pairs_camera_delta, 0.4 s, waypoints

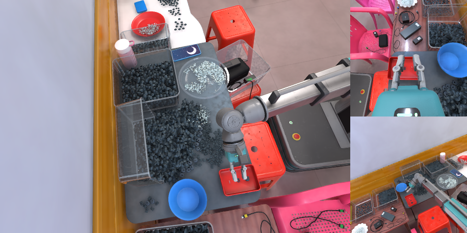R 209 195 659, 22 95 20, -97 23 1, 18. Camera 865, -10 -41 -91

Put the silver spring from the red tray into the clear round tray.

position x=+11 y=+42 z=+95 rotation rx=-0.9 ry=+0.2 rz=+0.0
